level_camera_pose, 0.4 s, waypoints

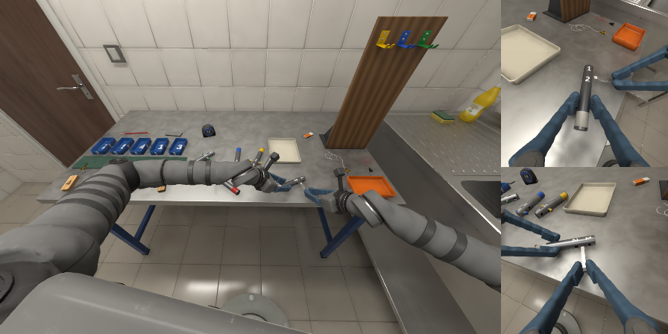R 239 556 395, -32 66 67, 91 0 43, 6. L 143 555 433, 68 65 33, 43 0 -90, 24. Head 11 46. Camera 578, 0 72 69, 100 0 0
R560639349468566567591500543006 L536639358568565533543500410024 E500500

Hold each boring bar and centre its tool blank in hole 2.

R556639348468566568591500543000 L536639358568565533543500410012
